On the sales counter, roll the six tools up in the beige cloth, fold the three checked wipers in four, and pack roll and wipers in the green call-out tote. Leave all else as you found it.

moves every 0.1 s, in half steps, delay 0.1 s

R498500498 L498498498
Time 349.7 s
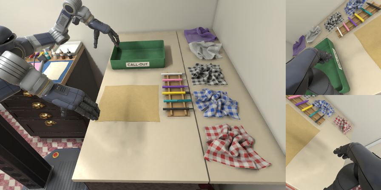C544 R438614348500600500600500502096t515488623i521606624m504606625r487607622l472604602e373605393 L444614463500600500400500498096t515512623i521394624m504394625r487393622l472396602e368611498

B503503499
B510510498
B520520496
B530528493
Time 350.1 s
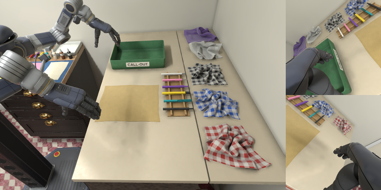C544 R441614350500600500600500501096t515488623i521606624m504606625r487607622l472604602e377605397 L448613466500600500400500499096t515512623i521394624m504394625r487393622l472396602e373611503

B537535492
B541539491
R498498500 B542541491
B541540491
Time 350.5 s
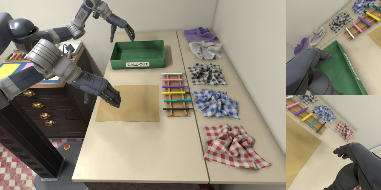C544 R460615366499600500600501498096t515488623i521606624m504606625r487607622l472604602e395605412 L469614481499600500400499502096t515512623i521394624m504394625r487393622l472396602e394611518

B538536491
B532530493
B523523495
B514514497
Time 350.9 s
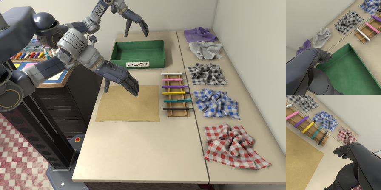C544 R472614376499600500600501496096t515488623i521606624m504606625r487607622l472604602e408605423 L485614491499600499400499504096t515512623i521394624m504394625r487393622l472396602e408611528

hold
hold
hold
hold
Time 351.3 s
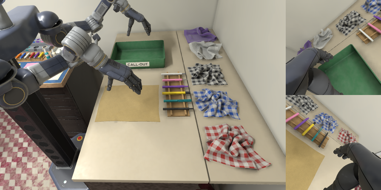C544 R473614376500600500600500496096t515488623i521606624m504606625r487607622l472604602e411605426 L486613491500600500400500504096t515512623i521394624m504394625r487393622l472396602e413611531

hold
hold
hold
hold
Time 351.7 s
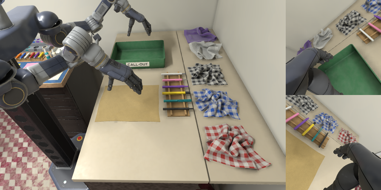C544 R474614377500600500600500496096t515488623i521606624m504606625r487607622l472604602e411605426 L487614492500600500400500504096t515512623i521394624m504394625r487393622l472396602e413611531

R500500498500496500500t500501501i500499501m500498500r500498500l500499501 L498498494500504498500t500499500i500501500m500502500r500502500l500501501
R508504504500492498500t500510501i500490501m500490500r500490500l500493504 L504500494502508498500t500490501i500510501m500510500r500510500l500507504
R516510511498486498500t500511501i500488501m500488500r500488500l500492504 L510504490502514498500t500489501i500513501m500512500r500512500l500508504
R522514513496480498500t500515501i500486500m500488500r500488500l501492504 L513506486502520498500t500485501i500514501m500512500r500512500l500508504
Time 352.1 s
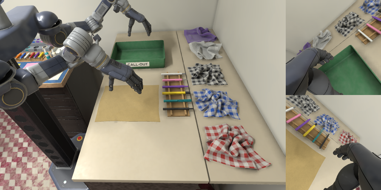C544 R476615379500600499600500502087t515496624i521597625m504598625r488598622l472599605e412606426 L488614491501600500401501510087t515504624i521403625m504402625r488402622l472401605e413612531

R529516515496476496500t500513500i500488500m500488500r500488500l501491504 L517506485504524496500t500487500i500512500m500512500r500512500l501509504
R533518519496472496500t500513500i500488500m500488500r500488500l500493503 L519506481504528494500t500487500i500512500m500512500r500512500l501507503
R533520519496470496500t500513500i500487500m500488500r500488500l500490502 L519508479504532494500t500488500i500511500m500512500r500512500l501510502
R535520521496468494500t500512500i500488500m500488500r500488500l500488501 L521508481504532496500t500488500i500512500m500512500r500512500l500512501
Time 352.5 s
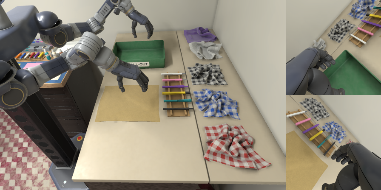C544 R483619383503600496598498520060t515509624i521584625m504585625r488585622l472590609e413607425 L492616488504600503404503528060t515491624i521417625m504415625r488414622l473410609e415613530

R535520521496468494500t500510500i500488500m500488500r500488500l500489500e512504490 L521506481504530496500t500490500i500512500m500512500r500512500l500511500
R535520521496470496500t500509500i500490500m500488500r500488500l500490500e512498492 L521506481504530494500t500491500i500511500m500512500r500512500l499510500
R535520521496470496500t500508500i500495500m500495500r500495500l500490500 L521508481504532494500t500492500i500506500m500505500r500505500l500510500
R535520521496470494500t500502500i500497500m500495500r500495500l500496500 L521508481504532494500t500498500i500504500m500505500r500505500l500504500
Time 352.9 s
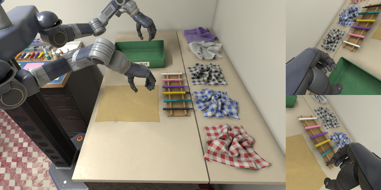C544 R491624388507600494590496543034t515522624i521569625m504571625r488571622l472576610e416608423 L497618484508600505414504551034t515479624i521430626m504429625r488429622l472424610e418614527

R535520519496470494500t500503500l500496500 L521506481504530494500t500497500l500504500e516498489
R533520519496468496500t500503499i500497499l500498500 L519508481504530494500t500498499i500503499m500502499l500502500e516496489
R533518521496468496500t501513497i500492498m500496499 L519508481504530494500t501489497i500506498m500503499
R535520521498470494500t500503500i500498500m500499500 L521508481504530496500t500498500i500501500m500501500
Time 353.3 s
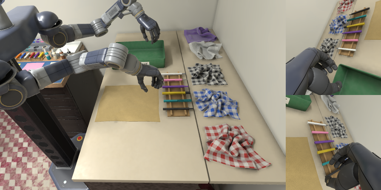C544 R500628393512599493577495564026t515526624i521567625m504568625r488568622l472571610e420609419 L503620480513599505429506570027t515475624i521434625m504432625r488432622l472429610e422615525

R535520519498470494500t501508498i500496499m500497499 L521506481504532496500t500493499i500503500m500502500
R535520519496468496500t499494501i500504501m500501500 L521506481504532494500t501489497i500505499m500504499
R535520521496468496500 L521508481504530494500t499503501i500497500m500499500
R533520521496470494500i500504501 L521508481504530494500
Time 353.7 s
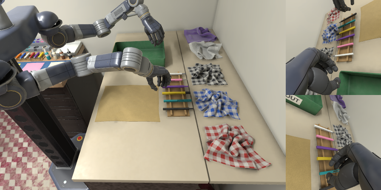C544 R509633398517598494559495581019t515531623i521564625m504566625r488568622l472570610e426609414 L508622477518598505448505585012t516464622i521439624m504436624r488432622l472430610e427614520

R533518519496470494500t500497501e525494473 L521506481504530494500m500497501
R535518519496470494500e531490467 L521506483504532496500t500504501
R535518521496470494500e531490465 L519506481504532496500
R535520519496470496500 L519508481504530494500
